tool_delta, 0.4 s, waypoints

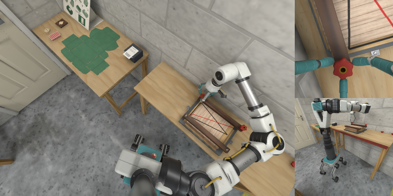R 370 863 350, 0 100 0, -100 0 -1, 38, tips 0 -27 198, 21 12 199, -22 12 199. Base. Head 20 69. Camera 1788, 0 93 36, 100 1 0

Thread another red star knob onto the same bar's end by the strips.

R500500498500500381501t500502500i502501500m499501500 B500500500
